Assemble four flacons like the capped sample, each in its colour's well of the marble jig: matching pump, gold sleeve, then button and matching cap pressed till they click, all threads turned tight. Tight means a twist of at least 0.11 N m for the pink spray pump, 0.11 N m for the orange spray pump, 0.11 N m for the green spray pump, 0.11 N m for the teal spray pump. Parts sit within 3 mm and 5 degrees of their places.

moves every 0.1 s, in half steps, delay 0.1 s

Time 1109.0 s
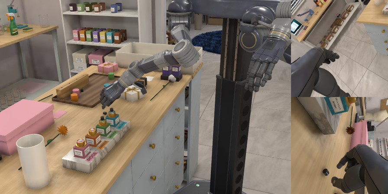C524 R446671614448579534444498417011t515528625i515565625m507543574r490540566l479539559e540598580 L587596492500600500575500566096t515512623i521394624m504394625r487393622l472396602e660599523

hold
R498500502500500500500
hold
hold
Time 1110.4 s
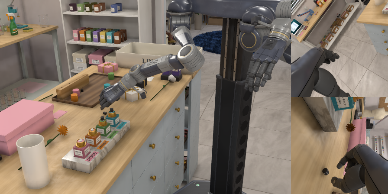C524 R444672614446575538441498420011t515528625i515565625m507543574r490540566l479539559e544602581 L587596493500600500575500566096t515512623i521394624m504394625r487393622l472396602e660599523

hold
hold
R500516504
R500534504
R500536502
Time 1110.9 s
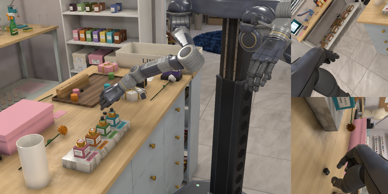C524 R444674614446575538441498420011t515528625i515565625m507543574r490540566l479539559e544604582 L587596493500600500575500566096t515512623i521394624m504394625r487393622l472396602e660599523

R500530502
R502518504
Re500500500
R500500504500502500500
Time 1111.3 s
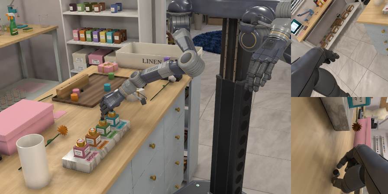C524 R444680614446575538441498420011t514528625i515565625m507543574r490540566l479539559e546610584 L587596493500600500575500566096t515512623i521394624m504394625r487393622l472396602e660599523

R500500502
R500500502
Rt501504500i500497500
Rt501505500i500496500
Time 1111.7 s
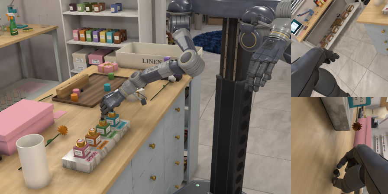C524 R444680615446575539440498420011t514528624i515565625m507543574r490540566l479539559e545609584 L587596493500600500575500566096t515512623i521394624m504394625r487393622l472396602e660599523

Rt501506500i500496500
Rt501505500i500496500
Rt501505500i501496500
Rt501506500i501495500
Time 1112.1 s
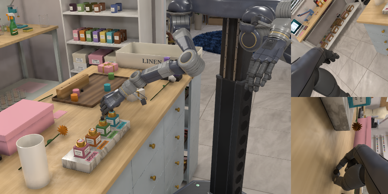C524 R444680615446575539440498420004t514533625i515561625m507543575r490540566l479539559e545609584 L587596493500600500575500566096t515512623i521394624m504394625r487393622l472396602e660599523

Rt501504499i500497499m500500499
Rt502508497i501493497m500500497r500500497l500500498
Rt501506497i500494497l501500497
Rt501504498i500497499m500500497r500500497e522530514
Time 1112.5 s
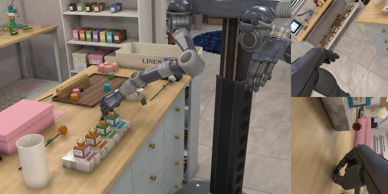C524 R444680615446575539440498420002t514534625i516560625m507543573r490540565l478539558e545609584 L587596493500600500575500566096t515512623i521394624m504394625r487393622l472396602e660599523

Rm500500497r500500497l501500498e541556531
Rm500500497l500501498e545564541
Rr500501498e541562547
Re537560553
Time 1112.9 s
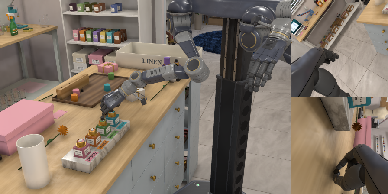C524 R444680615446575539440498420002t515534624i515561625m507543569r490540561l479540555e552618589 L587596493500600500575500566096t515512623i521394624m504394625r487393622l472396602e660599523

Re531558557
Re527558559
Re521556562
Re517552568
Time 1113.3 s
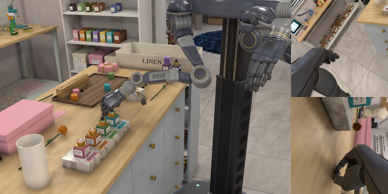C524 R444680615446575539440498420002t515534624i515561625m507543569r490541561l479540555e559632602 L587596493500600500575500566096t515512623i521394624m504394625r487393622l472396602e660599523

Re511550572
Re507548576
Re500544578
Re494540580
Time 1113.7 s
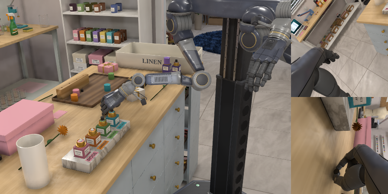C524 R444680615446575539440498420002t515534624i515561625m507543569r490541561l479540555e562643618 L587596493500600500575500566096t515512623i521394624m504394625r487393622l472396602e660599523

R502478502e491526556
R504444500498500498500e485514528
R512414492496500496500e482506506
R522396484494500494500e478500480
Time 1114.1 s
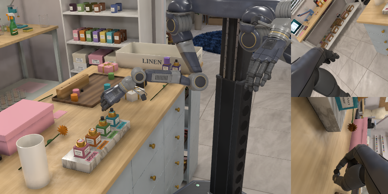C524 R445672614447576538440498420002t515534624i515561625m507543569r490541561l479540555e560649630 L587596493500600500575500566096t515512623i521394624m504394625r487393622l472396602e660599523

R539394471490500488500e483484446
R553400459486500482500e490466418
R563414447482500476500i501495498m500500499e496450404
R571430437479500470500t500505499i501494498r500501499e504436402
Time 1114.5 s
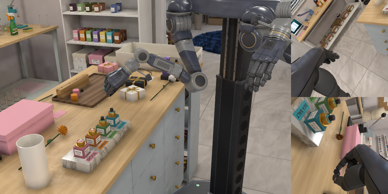C524 R455650606455584531440498420002t515534624i515561625m507543569r490541561l479540555e556646620 L587596493500600500575500566096t515512623i521394624m504394625r487393622l472396602e660599523

R571448431475500463500t500506499i501494498m500501498l500500499e506430410
R567462427471500461500t500507498i501494498m500501498r499501498e505430426
R556476423471500459500m500501498r499501498l500501498e505432436
R544486421471500459500t501505499i501496499e499434444
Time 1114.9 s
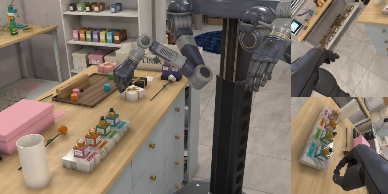C524 R471639589480597513439498420002t514534624i516560625m507544567r490542559l478540554e558632601 L587596492500600500575500566096t515512623i521394624m504394625r487393622l472396602e660599523

R524492416471498459500t501503499e487438448
R506498414471498461500m500499501r500499501l501499501
R482500416471500461500i500496499
R460502419471500461500t500504499r500499502
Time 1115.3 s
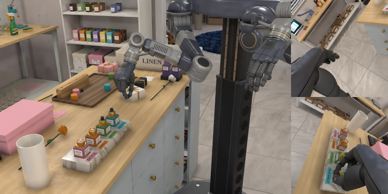C524 R476638569511599492440500420003t515534624i516560625m507544567r490542559l479541553e555618590 L587596493500600500575500566096t515512623i521394624m504394625r487393622l472396602e660599523

R439506425469500461500t500505499r500500501l500500501e409446466
R427510429469502461500t501506499i501495499e394448478
R417514432471502463500i501494499r500501499l500500499e384458494
R409520436473500465500t501507498i501493498m500500499e372468511
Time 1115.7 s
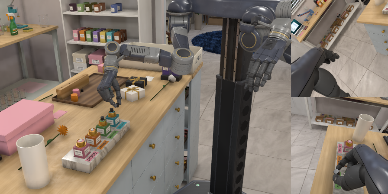C524 R463639550540587471440501420002t515534624i516560625m507544567r490541560l478540555e535606582 L587596493500600500575500566096t515512623i521394624m504394625r487393622l472396602e660599523

R411524442475500469500m500501498r500501498l501501498e375482528
R419530450478502476500i501493498e387492540
R431536459484504482500l500501499
R453540471490502490500r500500499
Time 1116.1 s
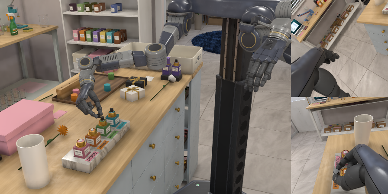C524 R445644537558570458440501420003t515534624i516560625m507545565r490542558l479541553e508601588 L587596493500600500575500566096t515512623i521394624m504394625r487393622l472396602e660599523

R472542485494502494500
R488528496
hold
R502502502t501506499i501494498
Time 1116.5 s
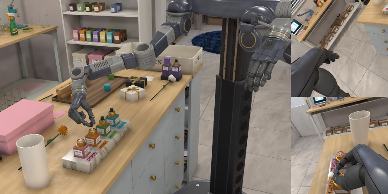C524 R440651533561565455440501420003t515535624i516560625m507545565r490542558l478541552e496603595 L587596493500600500575500566096t515512623i521394624m504394625r487393622l472396602e660599524

Rt500504499i500496499m500499501r500500501l501499501
R502502504
R502504504500500502500m500499502r500499502l501499502
R504506504498500504500
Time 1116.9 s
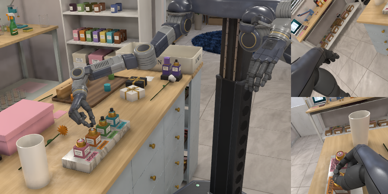C524 R440651533560566455440501420003t515534624i516560625m507544566r490542559l479540553e497603595 L587596493500600500575500566096t515512623i521394624m504394625r487393622l472396602e660599524

R504506504
R502506504
hold
hold
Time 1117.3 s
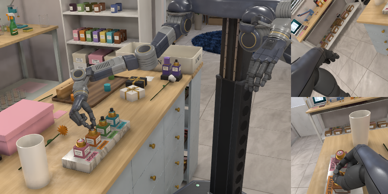C524 R441653533559567455440499420002t514534624i516560625m507544567r490541560l479540554e497604595 L587596493500600500575500566096t515512623i521394624m504394625r487393622l472396602e660599523

hold
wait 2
R502496504
hold
R500498504
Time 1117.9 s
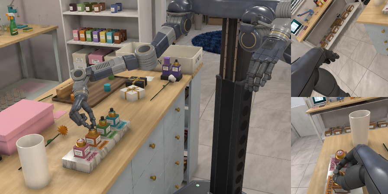C524 R441653533559567455440499420002t514534624i516560625m507544567r490541560l479540554e498604595 L587596493500600500575500566096t515512623i521394624m504394625r487393622l472396602e660599523

hold
hold
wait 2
R502500504
R502502504
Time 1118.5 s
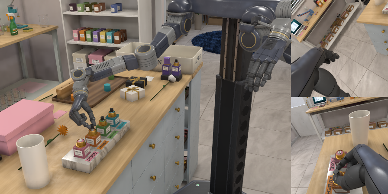C524 R440653533559567455440499420002t514534624i516560625m507544567r490541560l479540554e497604595 L587596493500600500575500566096t515512623i521394624m504394625r487393622l472396602e660599523

R500504504
R500506504
hold
hold
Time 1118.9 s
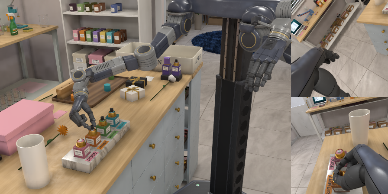C524 R440654534559567455440499420002t514534624i516560626m507544567r490541560l479540554e497605595 L587596493500600500575500566096t515512623i521394624m504394625r487393622l472396602e660599523

hold
Rt500502499i500497499
Rt501500500i500499500
Rt500498500i500502500
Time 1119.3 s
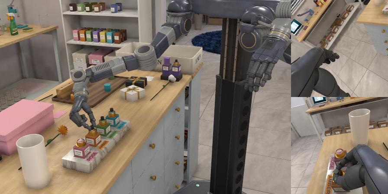C524 R440654534559567455440499420003t514534624i515560625m507544567r490541560l479540554e497605595 L587596493500600500575500566096t515512623i521394624m504394625r487393622l472396602e660599523

Rt500497500i500503500
Rt500496500i500504500
Rt500496500i499504500
Rm500500502r500500502l500500502
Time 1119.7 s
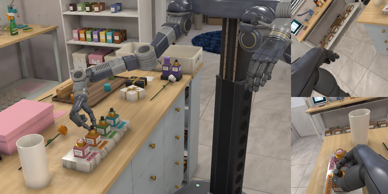C524 R440654534559567455440499420008t514531624i516564626m507544567r490541560l479540554e497605595 L587596493500600500575500566096t515512623i521394624m504394625r487393622l472396602e660599523

Ri500501500m499501503r500500503l500499503
Rm499501504r500501503l500498503
Rr500500502l501499503
R500496504m500500502r500500502
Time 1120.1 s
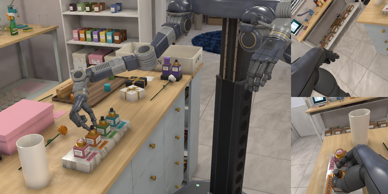C524 R440654534559567455440499420011t514529624i515566626m506544571r490542563l479539557e497605595 L587596493500600500575500566096t515512623i521394624m504394625r487393622l472396602e660599523

R500490504m500500502
R502484502r500499501l500501501
R502478502m500500502r500499501
R504478504506500508500
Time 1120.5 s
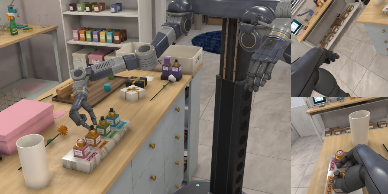C524 R441652533559567455440499420011t514529624i515566626m506544573r490541565l479539559e498604595 L587596493500600500575500566096t515512623i521394624m504394625r487393622l472396602e660599523

R506486506518500522500r500499501
R512492504523500532500e553496467
R512492504525500535500e559498469
R512494504527500535500e556504475
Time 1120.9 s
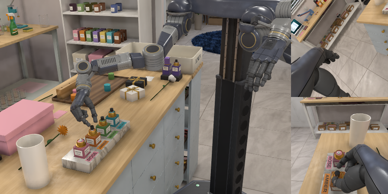C524 R441650534545582464440499420011t514529624i515566626m506544574r490540566l479539559e505603589 L587596493500600500575500566096t515512623i521394624m504394625r487393622l472396602e660599523

R512496506525500535500
R510496506525500535500
R510496504525500537500
R512498504525500535500
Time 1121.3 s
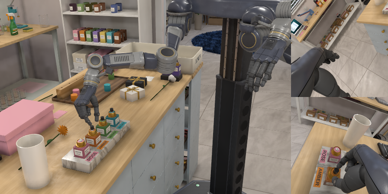C524 R443649536521596482440498420011t514529624i515566626m506544574r490540566l479539559e518605585 L587596493500600500575500566096t515512623i521394624m504394625r487393622l472396602e660599523

R512498504525502535500
R510500504519502526500
R506502504510500512500
hold
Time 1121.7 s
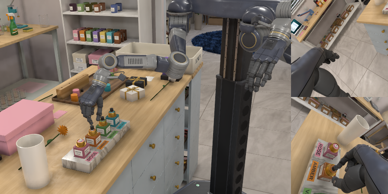C524 R444649536499600498439498420011t514529624i515566626m506544574r490540566l479539559e529611585 L587596492500600500575500566096t515512623i521394624m504394625r487393622l472396602e660599523

hold
hold
hold
hold
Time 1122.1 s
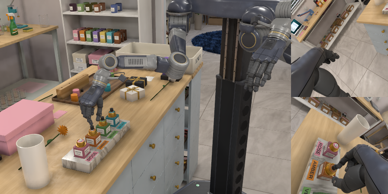C524 R444650537499600499440498420011t514529624i515566626m506544574r490540566l479539559e530611585 L587596493500600500576500566096t515512623i521394624m504394625r487393622l472396602e660599523

hold
R500500504
R498504504
R500508504e500496498
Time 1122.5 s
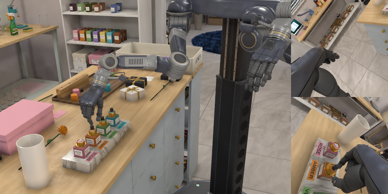C524 R444650537499600498440498420011t514529624i515566626m506544574r490540566l479539559e530611585 L587596493500600500575500566096t515512623i521394624m504394625r487393622l472396602e660599523

R502514504
R504524506
R504534508
R504542512i499499500
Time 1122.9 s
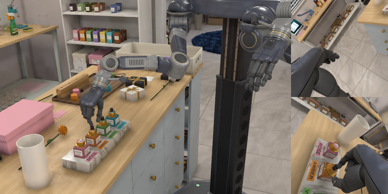C524 R444651536497600497440496420011t514529624i515566625m506544574r490540566l479539559e530611585 L588596493500600500575500566096t515512623i521394624m504394625r487393622l472396602e660599523

R506546512m500499501
R506550512
R504550510
R504548510
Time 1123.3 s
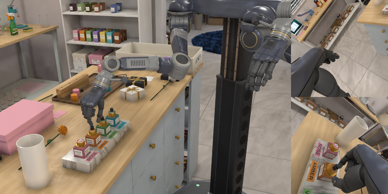C524 R444651537495600494439492421011t514529624i515567625m506543575r490540566l479539559e531613586 L588596493500600500575500566096t515512623i521394624m504394625r487393622l472396602e660599523

R502534508
R500520506i500498501
R498504504i500497500
R498492504i500497500
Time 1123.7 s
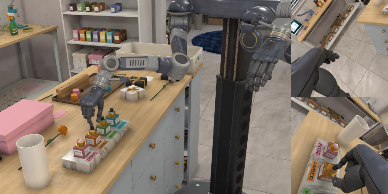C524 R444651537497600496440495420011t514529624i515566625m506543575r490540566l479539559e531612585 L587596493500600500575500566096t515512623i521394624m504394625r487393622l472396602e660599523

R500490504i500498500
Ri500499500
R504494504i500501500
hold
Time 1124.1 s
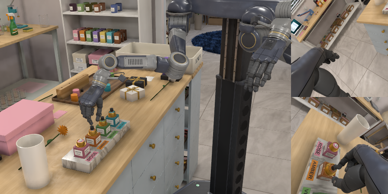C524 R444650537499600498440498420010t514529624i515564626m506543575r490540566l479539559e530611585 L587596493500600500575500566096t515512623i521394624m504394625r487393622l472396602e660599523

Rt501499500i500502500
R500494502
R500486504
R498464510e498480492
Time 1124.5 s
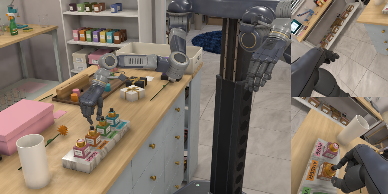C524 R444649537499600498440498420011t515528624i515565625m506543575r490540566l479539559e530611585 L587596492500600500575500566096t515512623i521394624m504394625r487393622l472396602e660599523

R496444522500498502500e496472490
R487452562500496502500e490484496
R474470602502494502500e480500504
R466488621504492502500e468506507
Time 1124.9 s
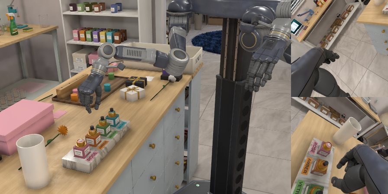C524 R442639546497600499441497419012t515528624i515566625m506543575r490540566l479539559e529607583 L587596492500600500575500566096t515512623i521394624m504394625r487393622l472396602e660599523

R466496627504492504500
R466500627504490504500
R468500625504488506500e446510519
R468500625504488506500e442506523
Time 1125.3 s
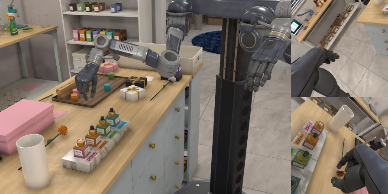C524 R434638573494600501447498415012t515528624i515566625m506543575r490540566l479539559e521609586 L587596493500600500575500566096t515512623i521394624m504394625r487393622l472396602e660599523

R468500625504488506500e433504529
R468500627504486506500e427504537
R468500627504486506500e425504543
R468500625504486508500e423500551
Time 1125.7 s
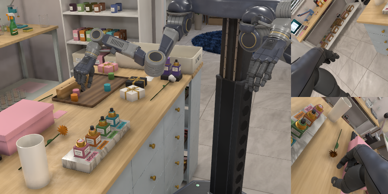C524 R426638601488599503456498410012t515528624i515566625m506543575r490540566l479539559e506611592 L587596493500600500575500566096t515512623i521394624m504394625r487393622l472396602e660599523

R468500625504486508500e425498557
R468500625504488508500e425496567
R468500625504488508500e427496575
R468500625504486508500e430492583
